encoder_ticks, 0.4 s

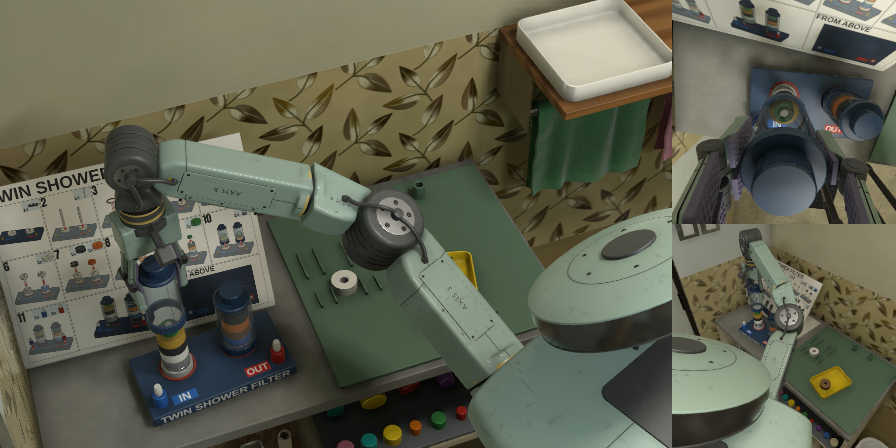R joints 6 118 -80 55 -71 113 -113, 753 256 223, 0 0 -100, -19 -98 0, 56. Torso joints 606. Base. Camera -268 741 1443, 55 -44 -71, -66 -75 -3
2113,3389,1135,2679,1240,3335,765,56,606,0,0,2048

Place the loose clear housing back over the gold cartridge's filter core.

2154,3349,1134,2772,1235,3288,804,47,606,0,0,2048
